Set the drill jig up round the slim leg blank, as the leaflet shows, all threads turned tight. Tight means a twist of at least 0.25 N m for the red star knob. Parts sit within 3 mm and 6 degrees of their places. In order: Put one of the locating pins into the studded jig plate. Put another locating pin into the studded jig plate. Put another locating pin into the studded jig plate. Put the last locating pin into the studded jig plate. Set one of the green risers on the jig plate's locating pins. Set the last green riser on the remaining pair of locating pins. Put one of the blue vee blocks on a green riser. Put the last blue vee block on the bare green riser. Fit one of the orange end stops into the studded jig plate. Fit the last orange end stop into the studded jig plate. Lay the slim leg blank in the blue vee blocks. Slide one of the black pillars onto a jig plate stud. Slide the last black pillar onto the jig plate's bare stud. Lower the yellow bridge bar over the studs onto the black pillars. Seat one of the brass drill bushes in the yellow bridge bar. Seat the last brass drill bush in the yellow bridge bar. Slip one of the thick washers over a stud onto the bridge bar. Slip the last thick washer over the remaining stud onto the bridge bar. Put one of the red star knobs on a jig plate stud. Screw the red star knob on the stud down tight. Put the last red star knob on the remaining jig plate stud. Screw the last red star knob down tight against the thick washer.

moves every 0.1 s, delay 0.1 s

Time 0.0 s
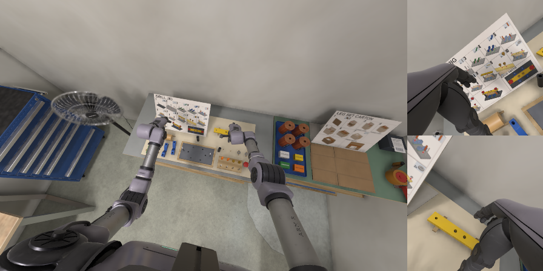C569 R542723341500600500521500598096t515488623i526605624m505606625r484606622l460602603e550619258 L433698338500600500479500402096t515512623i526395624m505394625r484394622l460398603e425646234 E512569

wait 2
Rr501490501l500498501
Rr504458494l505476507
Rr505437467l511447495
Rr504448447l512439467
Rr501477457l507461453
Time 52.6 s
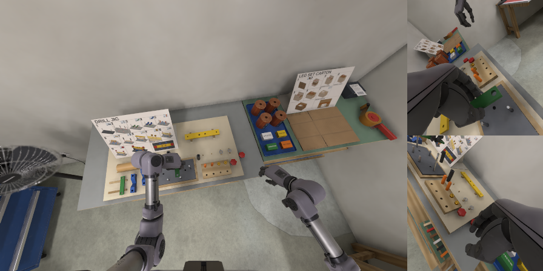C566 R581685273500600500443500582022t515529624i522566626m505565625r489540566l473538560e613626175 L464689287500600500402500482019t515471624i522437625m505436625r488457555l472460551e453653208 E500566

L500510500
L499522500
L499536500
L498544500
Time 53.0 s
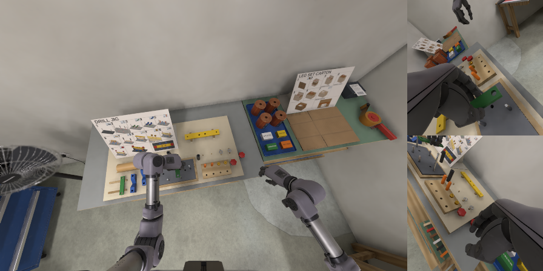C566 R581685273500600500443500582022t515529624i522566626m505565625r489540566l473538560e613626175 L464695287500600500402500482019t515471624i522437625m505436625r488457555l472460551e452653207 E500566

L499540500
L499528500
L500515501
L500507501
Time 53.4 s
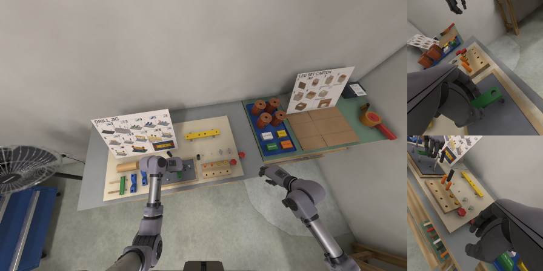C566 R581685273500600500443500582022t515529624i522566626m505565625r489540566l473538560e613626175 L464710287500600500402500482019t515471624i522437625m505436625r488457555l472460551e451654207 E500566

L500502500
hold
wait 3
L499499500
hold
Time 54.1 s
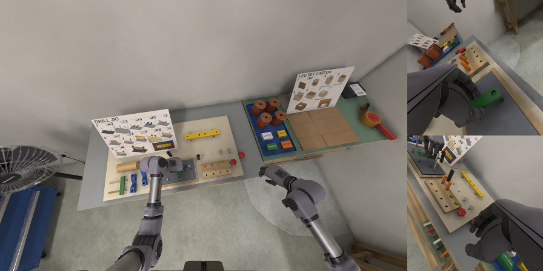C566 R581685273500600500443500582022t515529624i522566626m505565625r489540566l473538560e613626175 L464711287500600500402500482019t515471624i522437625m505436625r488457555l472460551e450654207 E500566

hold
hold
L501501500499500499500
hold
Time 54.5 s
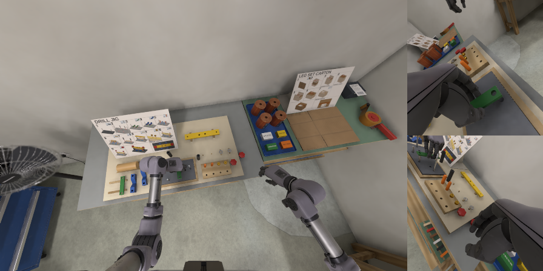C566 R581685273500600500443500582022t515529624i522566626m505565625r489540566l473538560e613626175 L464711287500600500402500482019t515471624i522437625m505436625r488457555l472460551e450654207 E500566

L501503501499500499500
L501505500
L500507500
L500507500
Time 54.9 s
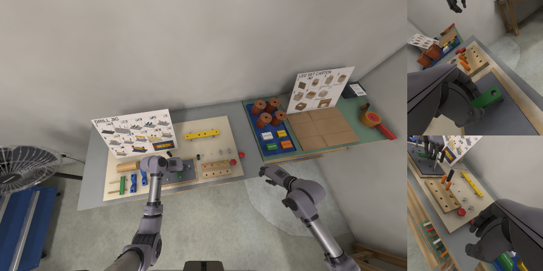C566 R581685273500600500443500582022t515529624i522566626m505565625r489540566l473538560e613626175 L464713287501600499402501482019t515471624i522437625m505436625r488457555l472460551e450654208 E500566

L500505500
hold
hold
hold
L500505500
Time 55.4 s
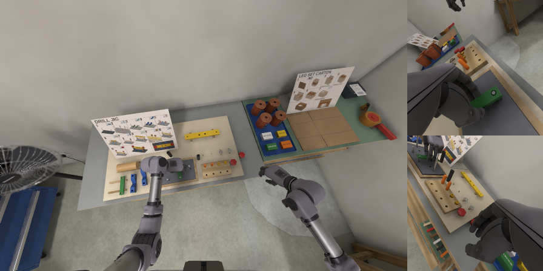C566 R581685273500600500443500582022t515529624i522566626m505565625r489540566l473538560e613626175 L464714287501600499402501482019t515471624i522437625m505436625r488457555l472460551e450654208 E500566

L500511500
L500514500
L500512500t501490498i500505499m500504499
L500508500t500497499i500502499m500501499
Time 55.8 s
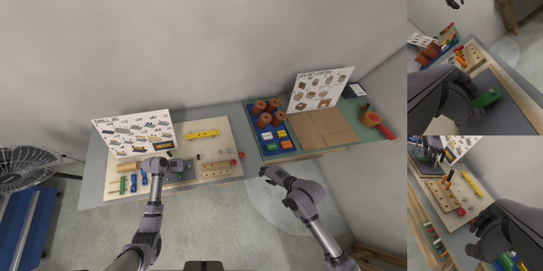C566 R581685273500600500443500582022t515529624i522566626m505565625r489540566l473538560e613626175 L464719287501600499402501482019t515471624i522437625m505436625r488457555l472460551e449654209 E500566

Lt500501500i500499500m500499500
hold
Lt500501500i500499500m500499500
Li500499500m500499500
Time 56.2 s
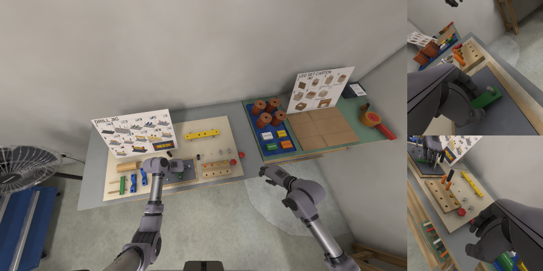C566 R581685273500600500443500582022t515529624i522566626m505565625r489540566l473538560e613626175 L464720287501600499402501482022t515472624i522435625m505435625r488457555l472460551e449654209 E500566

Lt500503500i500497500m500497500
Lt500507500i501494500m500494500r500501503l500501502
Lt500507500r500503506l500501504
Lt500504500r500503507l500501504
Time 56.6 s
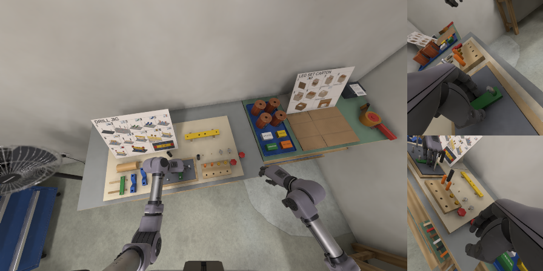C566 R581685273500600500443500582022t515529624i522566626m505565625r489540566l473538560e613626175 L464720287501600499402501482031t515477624i522431625m505430625r488458557l472460552e449654209 E500566

Li500498500r500502506l500501505
L499494500r500500505l500501504
L499483500l500501504
L491474502
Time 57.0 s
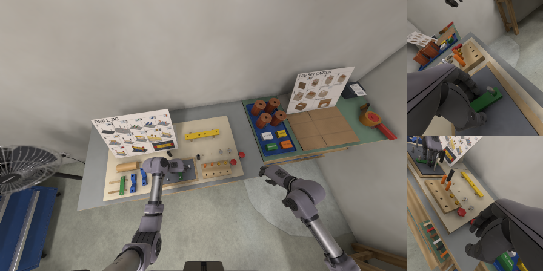C566 R581685273500600500443500582022t515529624i522566626m505565625r489540566l473538560e613626175 L464719287501600499402501482036t515479624i523428625m505428625r489460564l473462557e449654209 E500566

L478470504r500500501
L462476507
L451490508
L443500510
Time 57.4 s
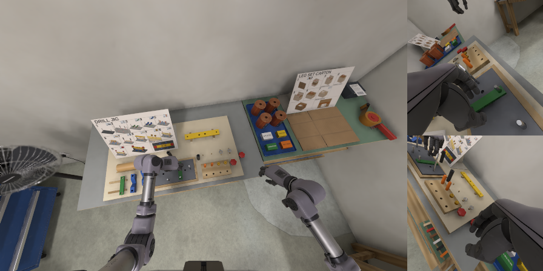C566 R581685273500600500443500582022t515529624i522566626m505565625r489540566l473538560e613626175 L456708288501600499402501482036t515479624i523428625m505428625r489460566l473462560e441654209 E500566

L442504510
L443504508
L442504503
L442504497
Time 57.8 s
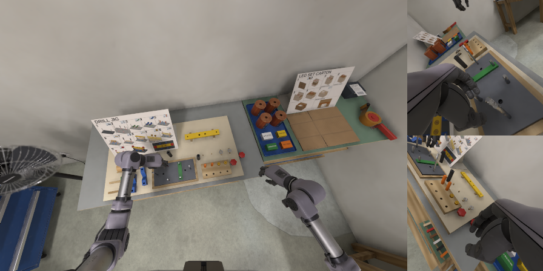C566 R581685273500600500443500582022t515529624i522566626m505565625r489540566l473538560e613626175 L432709292501600499402501482036t515479624i523428625m505428625r489460566l473462560e418649213 E500566

L444504489501501501500
L446504482
L449505474
L450505469
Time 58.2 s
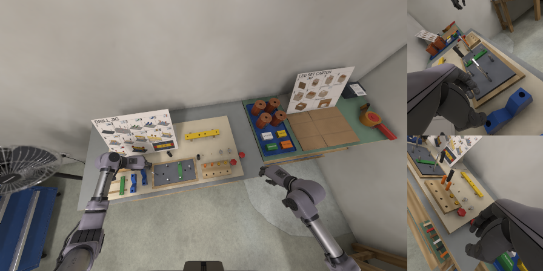C566 R581685273500600500443500582022t515529624i522566626m505565625r489540566l473538560e613626175 L406711287501600500401501483036t515479624i523428625m505428625r489460566l473462560e397638211 E500566

L453504466
L454504465
L455504465
L462504470500500501500
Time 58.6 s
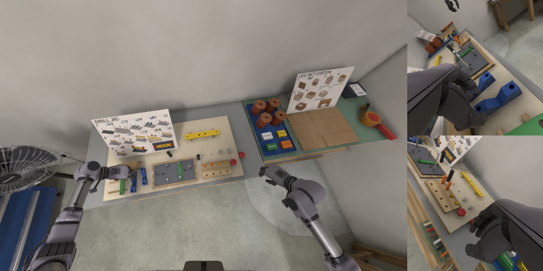C566 R581685273500600500443500582022t515529624i522566626m505565625r489540566l473538560e613626176 L388712275501600500401501483036t515479624i523428625m505428625r489460566l473462560e387631205 E500566

L473505479
L485505488
L494503495
hold
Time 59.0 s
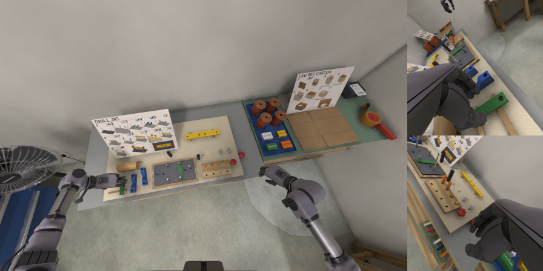C566 R581685273500600500443500582022t515529624i522566626m505565625r489540566l473538560e613626175 L376714265500600500402500483036t515479624i523428625m505428625r489460566l473462560e381625202 E500566

hold
hold
hold
L501508500
L501516500t500498500i500501500m500501500
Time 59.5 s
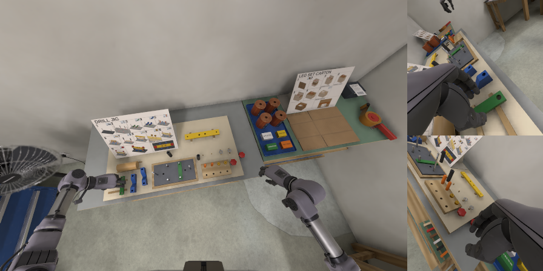C566 R581685273500600500443500582022t515529624i522566626m505565625r489540566l473538560e613626175 L375715265500600500401500483036t515479624i523428625m505428625r489460566l473462560e381625202 E500566

L502520500t500495500i500504500m500504500
L501517501t500495500
L500511500t500495500i500504500m500504500
L500504500t500496500i500504500m500504500
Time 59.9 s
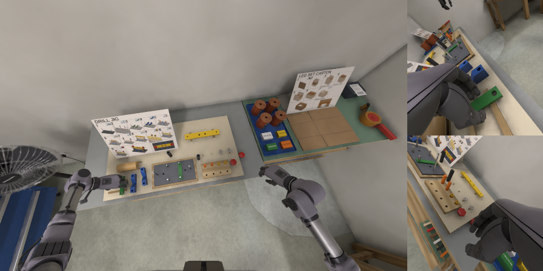C566 R581685273500600500443500582022t515529624i522566626m505565625r489540566l473538560e613626175 L376722265500600500402500483028t515475624i522431625m505432625r489460566l473462560e386630207 E500566

Lt500496500i500504500m500504500
Lt500496500i500505500m500504500
Lt500501500i500505500m500504500
Lt500497499i500501500m500501500
